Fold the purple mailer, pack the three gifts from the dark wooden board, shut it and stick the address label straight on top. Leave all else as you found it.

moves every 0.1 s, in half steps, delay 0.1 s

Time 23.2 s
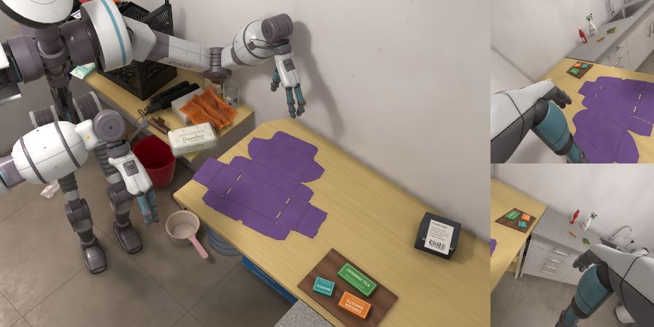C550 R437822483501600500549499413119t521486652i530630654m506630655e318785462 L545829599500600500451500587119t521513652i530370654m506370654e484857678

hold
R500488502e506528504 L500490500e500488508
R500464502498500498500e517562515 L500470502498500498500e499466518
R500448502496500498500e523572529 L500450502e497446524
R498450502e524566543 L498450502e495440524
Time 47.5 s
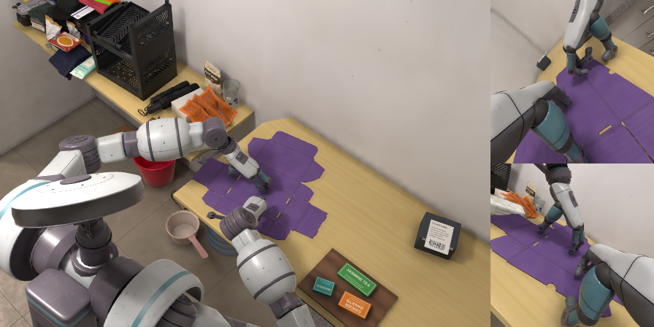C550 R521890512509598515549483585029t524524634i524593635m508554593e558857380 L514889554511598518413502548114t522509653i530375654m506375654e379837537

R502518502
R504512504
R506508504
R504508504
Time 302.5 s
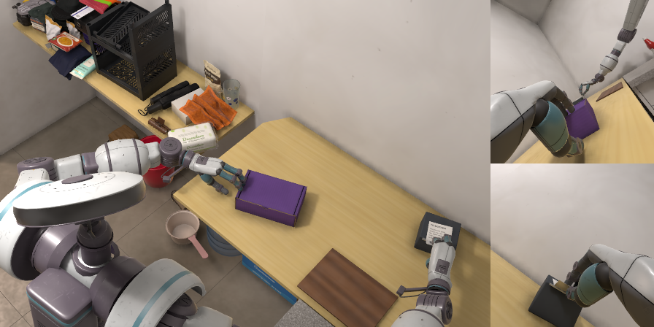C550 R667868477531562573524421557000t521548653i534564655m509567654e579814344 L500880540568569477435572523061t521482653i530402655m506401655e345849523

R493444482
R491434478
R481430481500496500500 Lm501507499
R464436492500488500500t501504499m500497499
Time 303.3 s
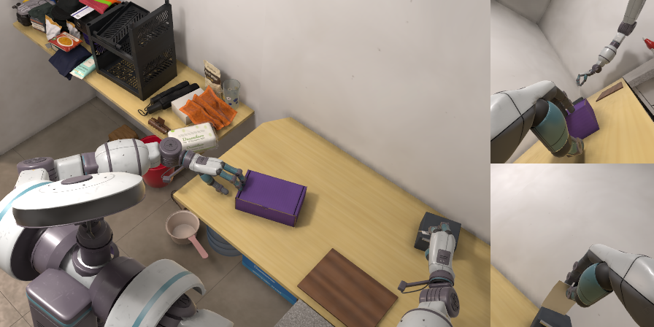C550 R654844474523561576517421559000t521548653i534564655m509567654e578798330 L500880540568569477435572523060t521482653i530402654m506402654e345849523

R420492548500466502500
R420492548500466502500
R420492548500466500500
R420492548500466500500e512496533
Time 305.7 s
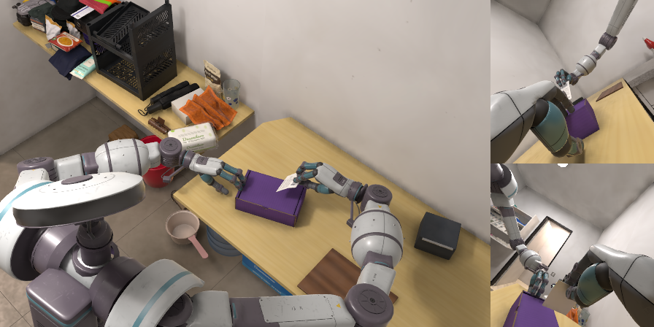C550 R556844525433562542447421532000t522548653i533564655m509566654e583806393 L500880540568569477435572523060t521482653i530402654m506402654e345849523

R434510543500474500500e478506583
R446512535500478500500e477508569
R463506526500484500500e482504551
R483506513e489502527 Li500511500
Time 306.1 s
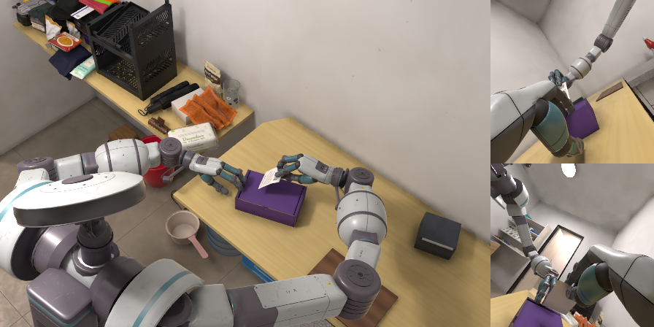C550 R542846532427562529442421522000t522548653i533564655m509566654e578808410 L500880540568569477435572523061t521482653i530402654m506401654e345849523

R494506504e496502510
R502500502 Li499511500m500507500
Li499511499
hold
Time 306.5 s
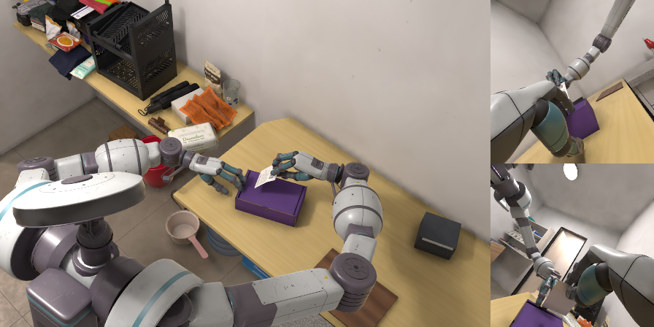C550 R539847533426562527442421520000t522548653i533564655m509566654e577808413 L500880540568569477435572523060t521482653i530402655m506402654e345848523

hold
R502512502494500502500
R500522500488498505500
R498530500486498505500
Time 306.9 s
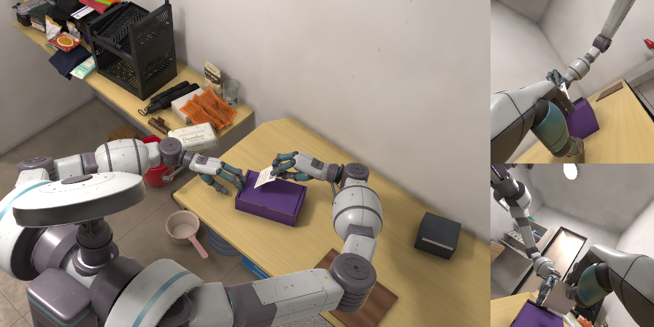C550 R539847533426562526442421521000t522548653i533564655m509566654e577808413 L500880540568569477435572523060t521482653i530402655m506402655e345849523

R500526502488500505500
R500518502
hold
hold
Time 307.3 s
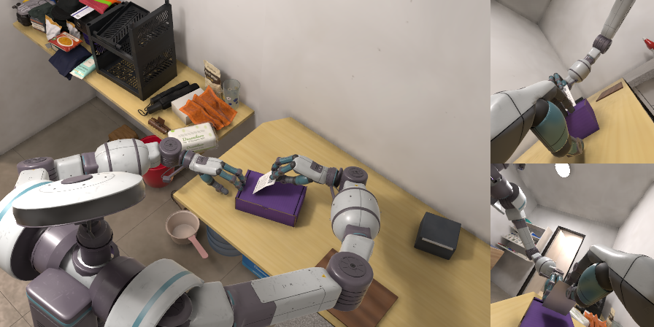C550 R539852533424561521444422527000t522548653i533564655m509566654e575810415 L500880540568569477435572523060t521482653i530402655m506401655e345849523

hold
R504512502498500500500
R506522500 Lm501507499
R510528500
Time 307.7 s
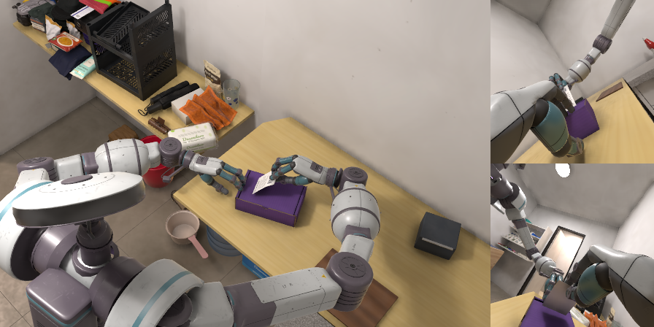C550 R539853533424562520444422527000t522548653i533564655m509566654e575810415 L500880540568569477435572523060t521482653i530402655m506402655e345849523

R512526499 Li500511498
R512524499 Lm500507499
R510526500
R510526500 Li500510499
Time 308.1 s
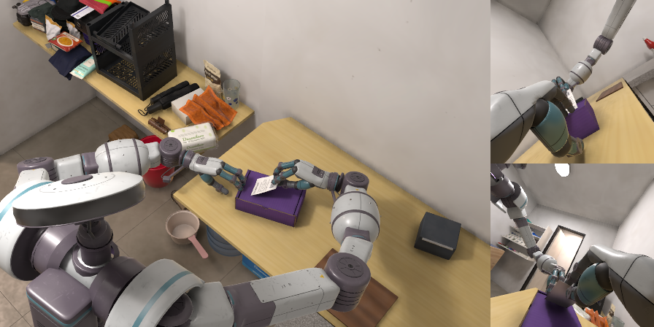C550 R541858532424561520444422528000t522548653i533564655m509566654e574813416 L500880540568569477435572523060t521482653i530402654m506402654e345849523

R510526500
R512526499
R512526497
R512526497
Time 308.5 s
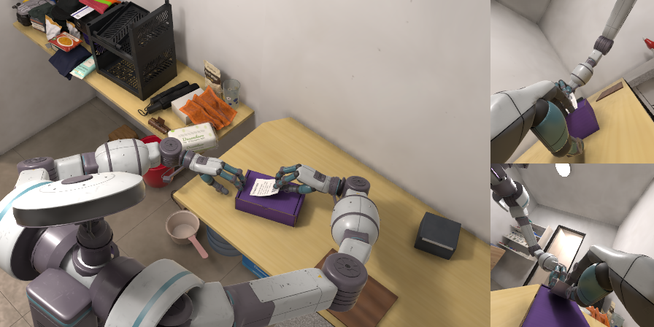C550 R543863531424561520444422528000t522548653i533564655m509566654e573815417 L501880540568569477435572523060t521482653i530402654m506402654e345849523

R512526499
R512526499 Li500510500
R510524500
R506516500
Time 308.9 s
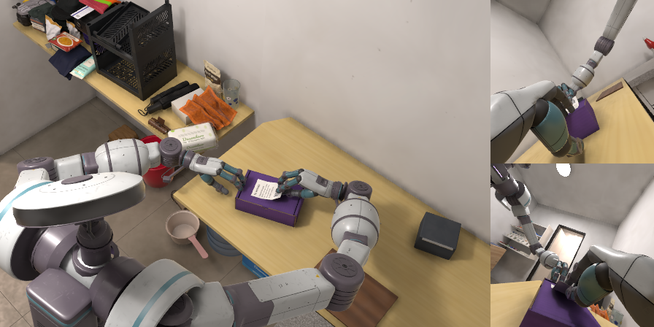C550 R545868530424561520444422528000t522548653i533564655m509566654e572818419 L500880540568569477435572523060t521482653i530402654m506402654e345849523

Lm500506499
hold
Li499510499
hold
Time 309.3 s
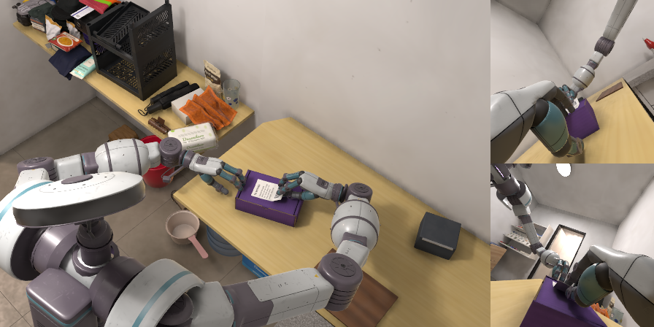C550 R546869530424561520444422528000t522548653i533564655m509566654e571818419 L500880540568569477435572523061t521482653i530401655m506401654e345849523

hold
R498498506498498492500t500502499i500499499m500499499 Li500511499
R492494508493498482500t500501500i500499500m500499500 Lm500507500
R486490511491496470500t500499500i500501500m500501500
R484492509488496465500
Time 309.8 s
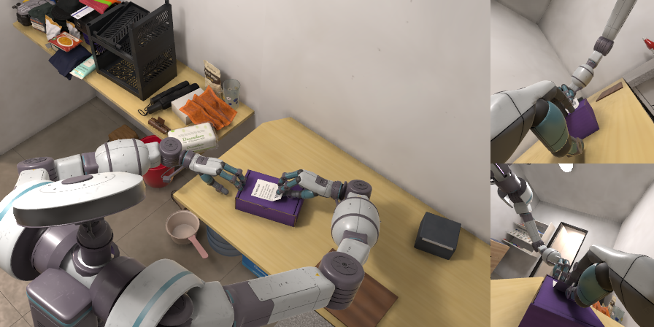C550 R545869531427566518439426529000t522547653i534565655m509566654e572815419 L500880540568569477435572523060t521482653i530402655m506401654e345849523

R484492509490496464500t500498500i500502500m500502500e522432497
R486496507490498464500i500502500m500502500e518434499
R486500507490498462500t499494500i500505500m500505500
R488500509490498462500t499488500i500512500m500508500
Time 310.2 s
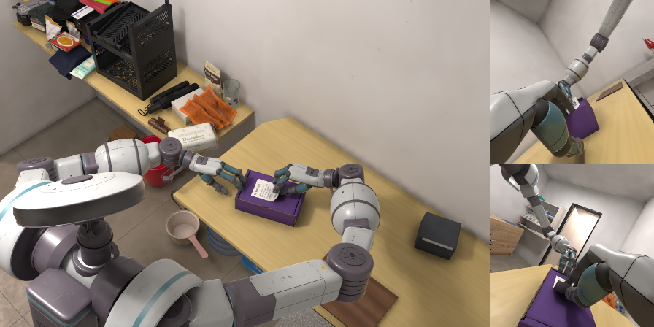C550 R542868531446584511422446532000t522547652i533566655m509568654e576803419 L500880540568569477435572523060t521482653i530402655m506401655e345849523

R488504507488496463500t499484500i500513499m500510500
R488506507488496463500t499484501
R488506507490498462500t499488501i500504500
R490506504492498462500
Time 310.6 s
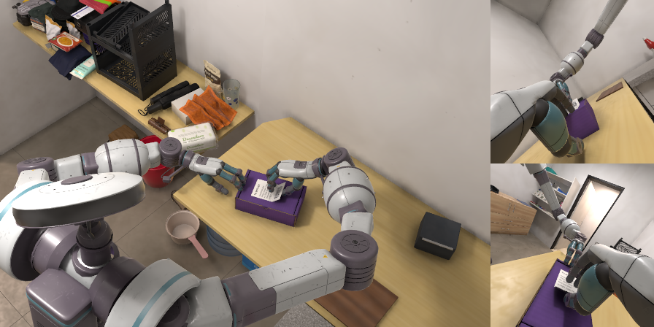C550 R541869532471596504410472533026t521532653i533578654m509578654e577790421 L500880540568569477435572523060t521482653i530402655m506402655e345849523

R492504504492498462500t499498500 Lm500507499
R494506504492498464500t500501500
R494506506492500464500t500502500
R494508504490500466500t500504500
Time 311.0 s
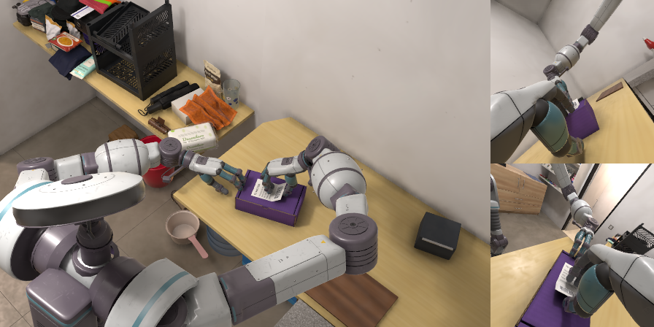C550 R540870532498600498405499533032t521527653i533579655m509579654e576778425 L500880540568569477435572523060t521482653i530402655m506402654e345849523

R494508504492498468500t500505500
R496512504493498474500t500505500
R508512500495500484500i500498499 Li500510499m500506499
R520512497t501507499i500496499m500498500
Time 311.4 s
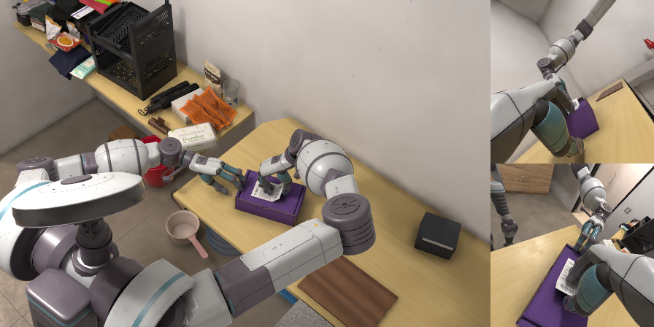C550 R539870532520598493408521532029t521530653i533579655m509579654e572767432 L500880540568569477435572523060t521482653i530402655m506402654e345849523

R528512493
R530510493t501504499i500497500m500497500
R530510493t500501500
R536510490
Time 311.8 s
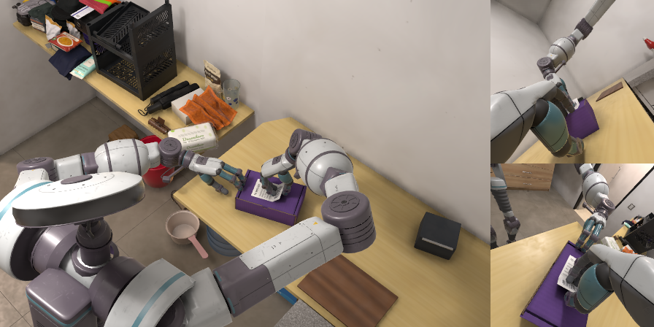C550 R542870532522597493408523532018t522539652i533576654m509579654e572766431 L500880540568569477435572523061t521482653i530401655m505401654e345849523

R539514488
R541518488t500501500i499495499m499490498 Lm501508499
R535518488t500499500i500504500m499497499 Li501512499
R524508495t500499501e502494498 Lm501508500
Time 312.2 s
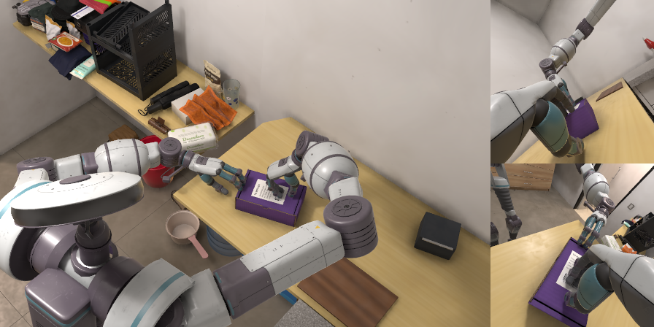C550 R547871530522597493408523532016t522538652i533573653m509576653e574767429 L500880540568569477434572523061t521482653i530401654m505401654e345849523

R498508504498500498500i501508502m500505502
R475510511i501506501m500504501
R461508518i501507502
R457508518i501509502m501506502 Lm500508499
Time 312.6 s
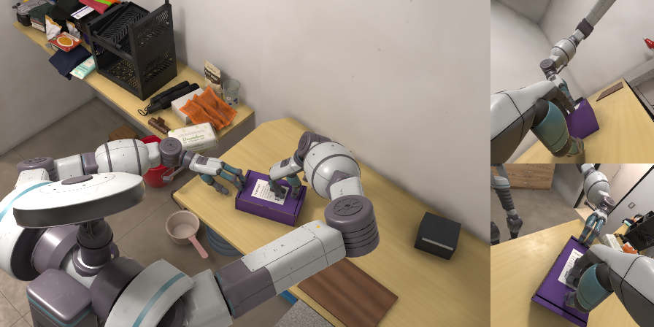C550 R548871529523597492408524532019t522537653i533575653m509576653e573766429 L500880540568569477435572523061t521482653i531402654m506401655e345849523

R453508518i502509503 Li499511500
R455508518i502510503
R455510518i502510503m500506503
R455510518 Lm500508499
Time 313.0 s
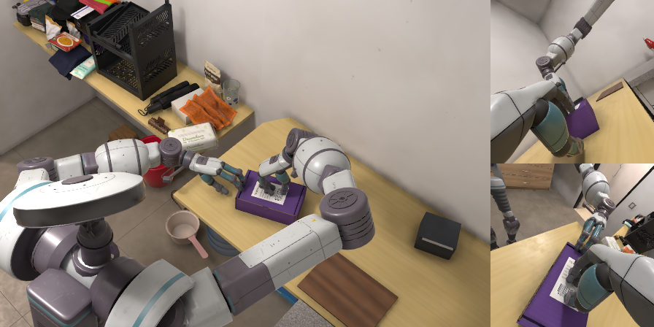C550 R539870533523597492408525532020t522537653i533576654m509579654e570764434 L500880540568569477435572523060t521482653i530402655m506402655e345849523

R455512518i501510502
R457512518i501510502 Li500512499
R473512513i501511502m501505502
R488512507 Li500511498
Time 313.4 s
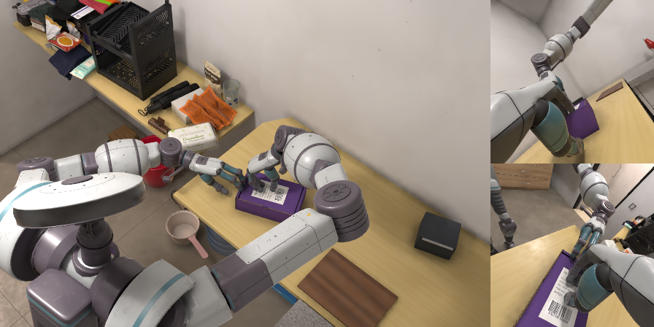C550 R530870536523597492408525532021t522537653i533577654m509579654e567764438 L500880540568569477435572523060t521482653i530402655m506402655e345849523

Ri502511502
hold
Ri502511502
R498510504t500498500i502512502m500507502 Lt500502500i500509499m500505499
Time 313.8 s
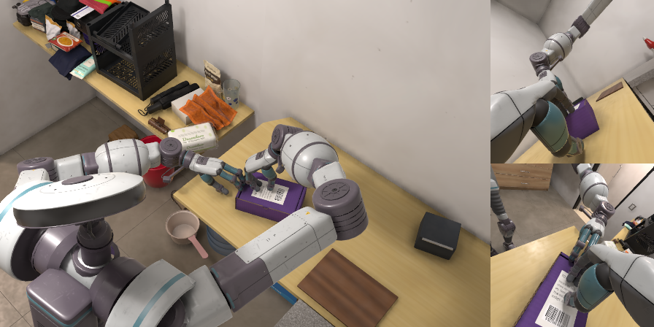C550 R529870536523597492408524532022t522537653i534579654m509579654e567764439 L501880540568569477435572523060t521482653i530402654m506402654e345849523

R500500502t500495500i502517502m500511502 Lt500505500i500504500m500501500
R502486502t500491500i501521501m500516501 L498518502t500509500i500499500m500496500
R508466500500502502500t500489500i500522500m500518500 L496508502t500511500i500495501m500491500
R518450491502504504500t500489500m500514499 L494492502t500512500i500491501m500487500
